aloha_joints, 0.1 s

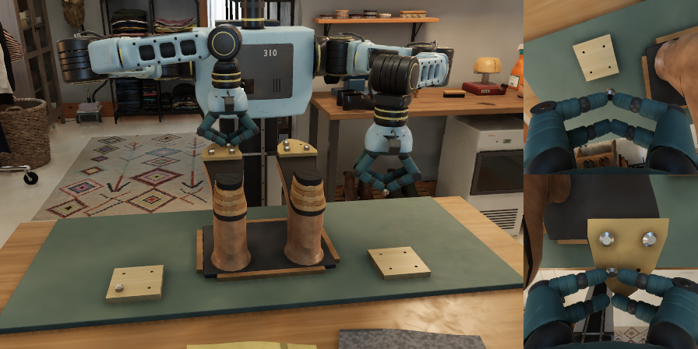R joints 97 39 -83 119 -80 97 -9, 377 -92 1070, 1 0 -100, 0 -100 0, 10, tips 19 -11 107, 19 14 106, -19 8 108, -19 -9 108. L joints 91 38 -85 82 -91 94 -63, 547 194 1027, 1 0 -100, -28 -96 0, 4, tips 19 9 110, 19 -11 110, -19 -6 107, -19 6 107. Torso joints 731. Base. Camera 1311 -145 1383, -92 12 -37, 13 99 0
[1.580, 0.661, -1.492, 1.425, -1.586, 1.645, -1.091, 0.03, 0.019, 0.009, 0.110, 0.019, -0.011, 0.110, -0.019, -0.006, 0.107, -0.019, 0.006, 0.107, 1.692, 0.677, -1.456, 2.079, -1.405, 1.689, -0.156, 0.09, 0.019, -0.011, 0.107, 0.019, 0.014, 0.106, -0.019, 0.008, 0.108, -0.019, -0.009, 0.108, 0.731, 0.000, 0.000, 0.000]

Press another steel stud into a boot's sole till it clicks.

[1.662, 0.694, -1.463, 1.689, -1.484, 1.724, -1.085, 0.00, 0.019, 0.003, 0.106, 0.019, -0.003, 0.104, -0.019, -0.001, 0.104, -0.019, 0.001, 0.104, 1.702, 0.675, -1.443, 2.072, -1.380, 1.704, -0.157, 0.20, 0.019, -0.018, 0.110, 0.019, 0.020, 0.109, -0.019, 0.016, 0.109, -0.019, -0.016, 0.109, 0.730, 0.000, 0.000, 0.001]
